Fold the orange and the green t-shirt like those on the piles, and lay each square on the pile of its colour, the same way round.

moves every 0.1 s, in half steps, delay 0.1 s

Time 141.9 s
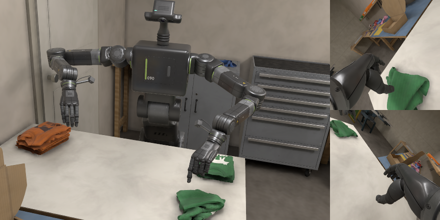C522 R412649584505598483529483406070t515505624i521589625m504589625r487590622l473591608e367605685 L542667518491599486565517574047t515495625i515409626m506457574r490460566l478461559e609616604

L500504534499518492500t500487500i500511500
L500504532497518492500t500489500i500513500
L498508532497516492500t500492500i500512500
L500508530497516492500t500499500i500511500
L499508528499516492500t500499500i500505500
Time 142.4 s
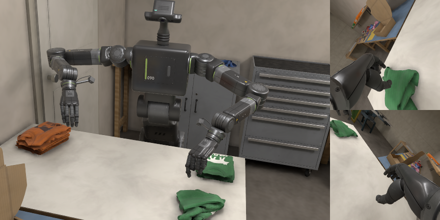C522 R412649584505598483529483406070t515505624i521589625m504589625r487590622l473591608e367605685 L541669527496599484577513563024t515479624i515423625m506457574r490460566l478461559e612615607

L497510529499518494500t500498500i500505500
L497510525497518494500t501492499i501507499m500500499r500500499
L499510522497516492500t500499500i500502500m500499500r499500500
L499512522497516492500t500494499i500506499m500499500r500500499
L499514522495516493500t499502500i499498500m500500501r500500501
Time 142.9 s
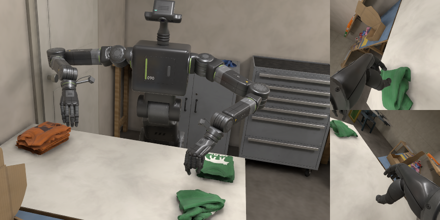C522 R412649584505598483529483406070t515505624i521589625m504589625r487590622l473591608e367605685 L541672533500598482586509550014t515474624i516433625m506457574r490460566l478461559e614615609

L496516521493516493500
L496518519493516493500t500503501
L496522519493516493500
L498524518491516493500
L498528516491514493500
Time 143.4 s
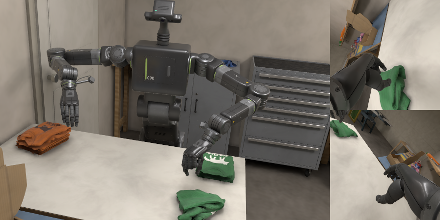C522 R412649584505598483529482406070t515505624i521589625m504589625r487590622l473591608e367605685 L540677538504597477593505537017t515476624i515431625m506456575r490460567l478461559e615617610

L498530514491514493500
L495530513491514493500
L497528512493514493500
L497524508495510495500
L498516504496508497500
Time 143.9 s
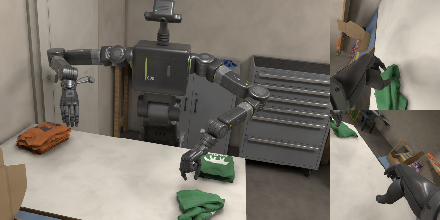C522 R412649584505598483529482406070t515505624i521589625m504589625r487590622l473591608e367605685 L539684541506595469597501524017t515476625i515431625m506456575r490460567l478461559e615619611

L498510504
hold
hold
L502498500
hold
hold
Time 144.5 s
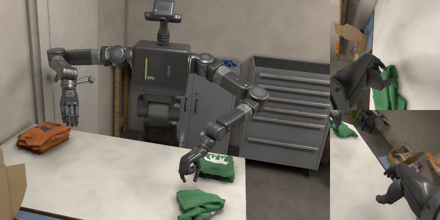C522 R412649584505598483529482406070t515505624i521589625m504589625r487590622l473591608e367605685 L539687542507594467598500520017t515476625i515431625m506456575r490460567l478461559e615620611

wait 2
L496502500498498500500t500497499i500499500r500500499
L492508501498494500500t501491498i501505499m500500499
L486518504498490498500t500498500i500501501m499500500e491504493
L486522500496488498500t500496500i500503500m500500499
L486526498496488498500t501488497i501512497m500500497r500500498l501500498
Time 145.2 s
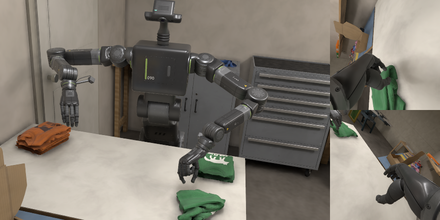C522 R412649584505598483529482406070t515505624i521589625m504589625r487590622l473591608e367605685 L538689542509594466597500524010t516470623i516433625m506457574r490460566l478461559e614621611

L491530495496488500500t500502500i500501500m500500501r500500501l501500500
L497526490498492500500m500500501r500500501
L501522490t499509502i499493502r500500501
L505516489
L505512493
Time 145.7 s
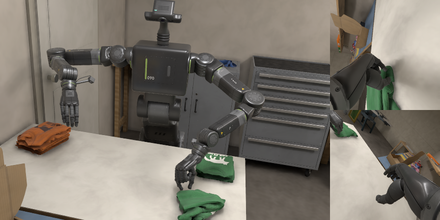C522 R412649584505598483529482406070t515505624i521589625m504589625r487590622l473591608e367605685 L535695540512593465595500532010t515471624i516435625m506457574r490460566l479461559e610626610

hold
L500500500
hold
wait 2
L502504500
L503514496500498500500
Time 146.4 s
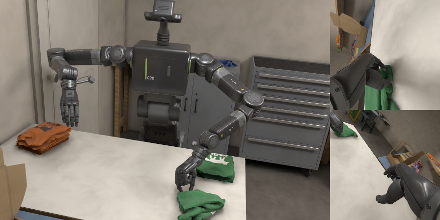C522 R412649584505598483529482406070t515505624i521589625m504589625r487590622l473591608e367605685 L536698539512593465595500532013t515473624i515433626m506457574r490460566l479461559e610626609

L503518494
L503512496
L504506498
L504504498
L502504498
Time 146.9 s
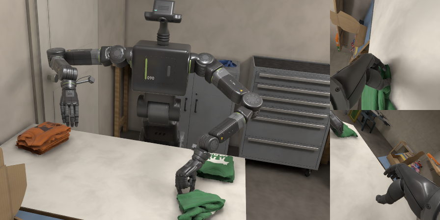C522 R412649584505598483529483406070t515505624i521589625m504589625r487590622l473591608e367605685 L536701538512593465595500533013t515473624i515433626m506457574r490460566l479461559e608628609

L502504500
hold
L502504500i499499500
L502504500500500498500
hold
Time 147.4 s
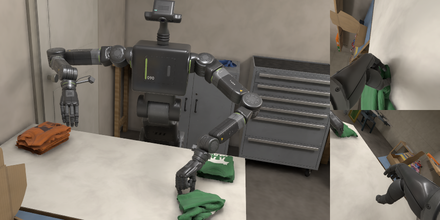C522 R412649584505598483529482406070t515505624i521589625m504589625r487590622l473591608e367605685 L536701538512593464595500533013t515473624i515434625m506457574r490460566l479461559e608628609

hold
Lt500497500i500502500
Lt500495500i500504500
L502504500t500495500
L502506500t500495500i500505500
Lt500495500i500505500
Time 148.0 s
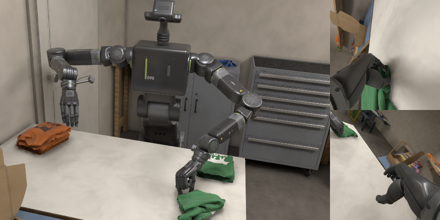C522 R412649584505598483529482406070t515505624i521589625m504589625r487590622l473591608e367605685 L536701537512592464595500533008t515469625i515436625m506457574r490460566l479461559e608628609

L504506502t501495500i501505500
Lt500495500i501506500
Lt500495500i501507500
Lt500495500i501507500
Lt500495500i501509499
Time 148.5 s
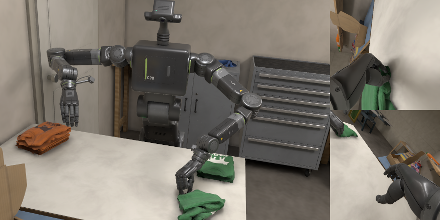C522 R412649584505598483529482406070t515505624i521589625m504589625r487590622l473591608e367605685 L536701537512592464595501532000t515463625i515441627m506457574r490460566l479461559e608628609

Lt500494500i501509498
Lt500493500i501510498
Li501505499
Lt501491497i502510497
Lt503477491i505524490m500500498r500500498l500500498
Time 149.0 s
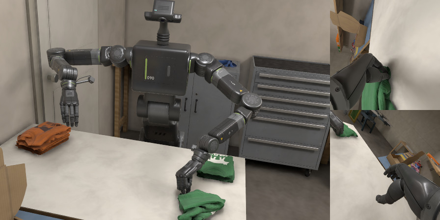C522 R412649584505598483529482406070t515505624i521589625m504589625r487590622l473591608e367605685 L536701537512592464595500533000t514459626i516445626m506457574r490460566l479461559e608628609

Lt504465484i507535482m500500497r500500497
Lt505461481i508538479m500500497l500500497
Lm500500497r500500497
Lm500500497r500500497l501499498
Li508538478m500500497l501499498
Lm500500497r500500497l501499498
Lm500500497l500500498
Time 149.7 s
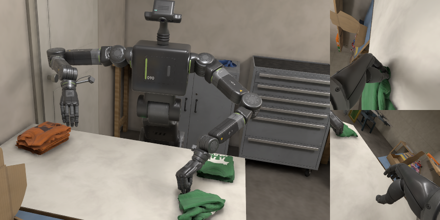C522 R412649584505598483529482406070t515505624i521589625m504589625r487590622l473591608e367605685 L536701537512592464595500533000t514458626i516446626m506456568r490460561l479460555e608628609

Lm500500497r500499497l500500498
Lm500500497l500500498
Lr500499498
Lm500499498l500499499
L504508502r499499499l500499499
Lr499499499
hold
Lr500499499
hold
Lr500499499
L500498502500500500500
L497494508
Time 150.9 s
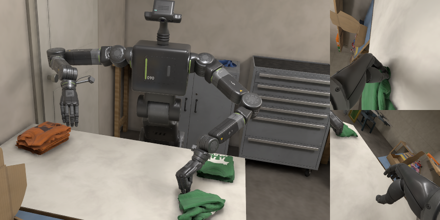C522 R412649584505598483529482406070t515505624i521589625m504589625r487590622l473591608e367605685 L536701537512592464595500533000t514459626i516446626m506455563r490458556l478459551e608628609

L490486515502500500500
L485474522
L481462522
L479456523
L476452517502500504500
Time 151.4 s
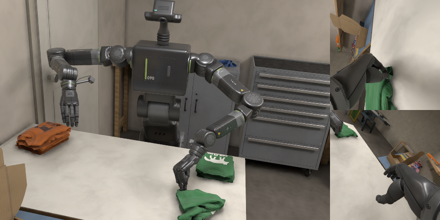C522 R412649584505598483529482406070t515505624i521589625m504589625r487590622l473591608e367605685 L533695542512593465595500533000t514459626i516447626m506455563r490457556l478459551e609627609

L475450511503500510500
L477448509504498514500
L479450507504498514500
L481448506504500514500
L481448506504500514500
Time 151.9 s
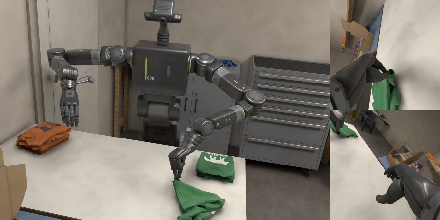C522 R412649584505598483529482406070t515505624i521589625m504589625r487590622l473591608e367605685 L526683544504594467594507533000t514459626i516447626m506455563r490457556l478459551e611624609

L480448504504498514500
L480448504504498514500
L482446504504498514500
L482446504504500514500
L482448504502500514500e502482496
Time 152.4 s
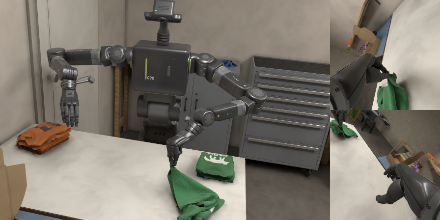C522 R412649584505598483529482406070t515505624i521589625m504589625r487590622l473591608e367605685 L520669546493595470592517535000t514459626i516447626m506455563r490457556l478459551e612621609

L482448502501498512500
L482446504501498512500
L482446504502498514500
L484446502502498514500
L486448502501498512500
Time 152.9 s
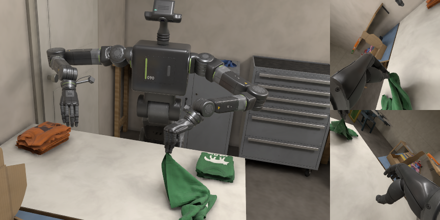C522 R412649584505598483529483406070t515505624i521589625m504589625r487590622l473591608e367605685 L515656546483594471589528537000t514459626i516447626m506455563r490457556l478459551e612617608

L484448504501500512500
L484446504499500512500
L484446504499498512500
L484446504499498512500
L484446502499498512500
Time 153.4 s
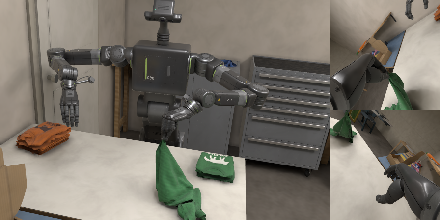C522 R412649584505598483529483406070t515505624i521589625m504589625r487590622l473591608e367605685 L510642547473592471585537538000t514459626i516447626m506455563r490457556l478459551e612615607

L486446502499498512500
L486446504499498512500
L486446504499498510500e497484492
L488448503499498510500e497482492
L490452503499500510500
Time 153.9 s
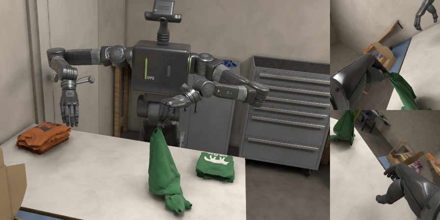C522 R412649584505598483529483406070t515505624i521589625m504589625r487590622l473591608e367605685 L506630548465589471581544539000t514459626i516447626m506455563r490457556l478459551e611612605

L492462503499500510500
L494472501
L498482500500498504500
hold
L502498502
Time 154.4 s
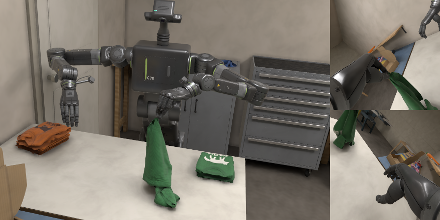C522 R412649584505598483529482406070t515505624i521589625m504589625r487590622l473591608e367605685 L504621548460586470577550540000t514459626i516447626m506455563r490457556l478459551e610610604

hold
hold
hold
hold
hold
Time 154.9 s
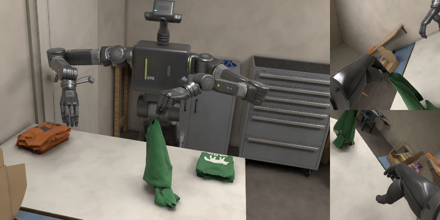C522 R412649584505598483529482406070t515505624i521589625m504589625r487590622l473591608e367605685 L504621548460586470577550540000t514459626i516447626m506455563r490457556l478459551e610610604

hold
hold
hold
hold
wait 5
L502488502500502502500
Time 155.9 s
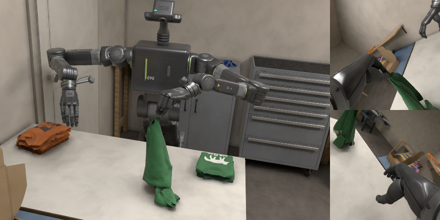C522 R412649584505598483529482406070t515505624i521589625m504589625r487590622l473591608e367605685 L504621548460586470577550540000t514459626i516447626m506455563r490457556l478459551e610610604

L505476505498502504500
L505462507497502506500
L505454509497502508500
L507448509499502508500
L507444511499502508500
